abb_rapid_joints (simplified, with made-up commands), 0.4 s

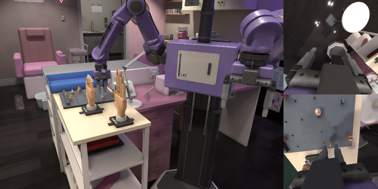R joints 154 5 -59 132 47 -41 43, 238 -508 70, 1 0 -100, -86 51 0, 24. L joints 151 36 34 96 -16 -95 60, 504 248 244, 0 0 -100, 0 -100 0, 94. Torso joints 734. Base. Camera 1115 268 475, -81 -47 -35, -51 86 2
T_ROB_R: MoveAbsJ [153.6,5.4,-58.8,131.9,47.3,-40.8,42.7], v10, fine, tool0;
T_ROB_R: g_MoveTo 23.9;
T_ROB_L: MoveAbsJ [151.5,35.8,33.9,95.8,-16.1,-95.2,59.9], v10, fine, tool0;
T_ROB_L: g_MoveTo 94.0;
Set_torso [734.4];
Set_base [0.0,0.0,0.0];

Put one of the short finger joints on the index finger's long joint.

T_ROB_R: MoveAbsJ [153.2,6.1,-58.3,131.9,47.4,-39.6,42.2], v10, fine, tool0;
